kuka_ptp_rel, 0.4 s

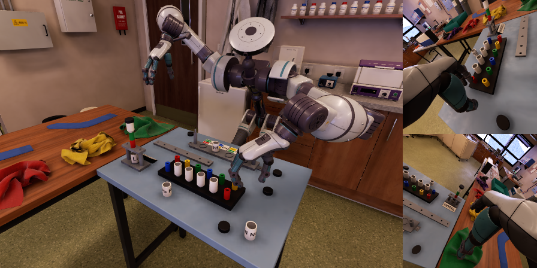R joints 20 134 37 119 102 -57 58, 658 -218 1152, 0 0 -100, 100 0 0, 119, tips 21 -14 152, 30 130 154, 6 130 155. L joints 114 56 -62 84 94 -72 -21, 853 352 950, -1 -1 -100, -71 71 0, 54, tips 21 -21 153, 33 -95 154, 9 -96 155. Torso joints 285. Camera 1387 544 1374, -73 -52 -45, -59 81 1

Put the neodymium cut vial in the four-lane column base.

L: PTP_REL {A1 1.41, A2 -8.05, A3 1.22, A4 -19.05, A5 -0.10, A6 -2.12, A7 -11.96}
L: GRIP(54.8)
